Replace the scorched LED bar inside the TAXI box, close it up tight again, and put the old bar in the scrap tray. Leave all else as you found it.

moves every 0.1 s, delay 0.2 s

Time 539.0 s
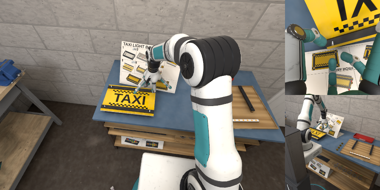C552 R508666397500600500488500599037t500472633i613464629m515521632r485521632l389464631e531550315 E508553

R451504510501513501500
R466506507501509501500
R481507503500506501500
R492504500
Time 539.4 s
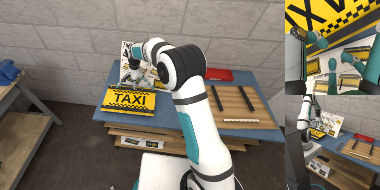C552 R485667403501600500509500600036t500474632i613464629m515521632r485521632l388464630e521559320 E508553

hold
hold
R501499499
hold
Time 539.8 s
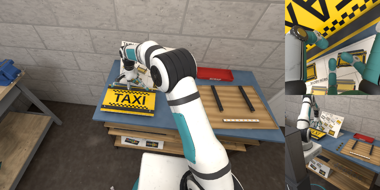C552 R481669404500600499513501599036t500474632i613464629m515521632r485521632l388464630e520561321 E508553

hold
R502499499
R503499499
hold
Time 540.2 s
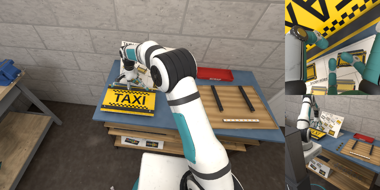C552 R481669404500600500513500599036t500474632i613464629m515521632r485521632l388464630e520561321 E508553

hold
hold
R501508499
R501518500501500500500
R502524500
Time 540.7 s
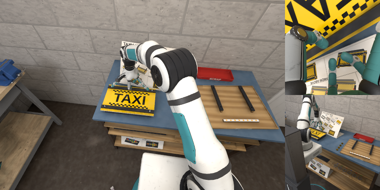C552 R482670404500600500513500599036t500474632i613464629m515521632r485521632l388464630e520561321 E508553

R501523500501501500500
R501517499
R501511499500500500500
R501505499
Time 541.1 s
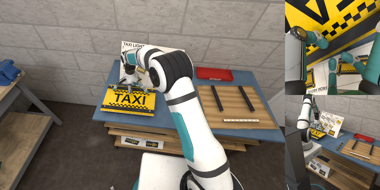C552 R482680404500600500514499599036t500474632i613464629m515521632r485521632l388464630e519565324 E508553

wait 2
Rt500501500m499499500r501499500l499500499
Rt500504500m498496500r503496500
R501499499
Rt500504500m498496500r503496500
